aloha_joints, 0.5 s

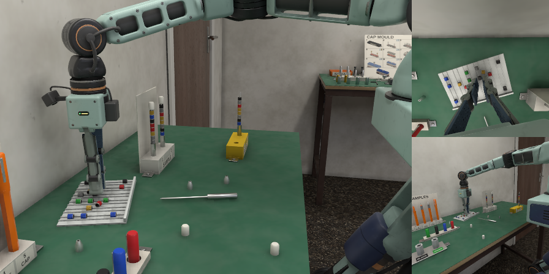R joints 26 82 71 71 104 -75 -151, 641 72 36, 0 0 -100, 23 -97 0, 14. Torso joints 345. Base. Camera 298 717 340, 18 -94 -29, -98 -18 0
[0.458, 1.427, 1.234, 1.247, 1.817, -1.304, -2.642, 0.10, 0.345, 0.000, 0.000, 0.000]

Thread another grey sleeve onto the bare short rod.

[0.457, 1.444, 1.226, 1.243, 1.805, -1.291, -2.686, 0.10, 0.345, 0.000, 0.000, 0.000]
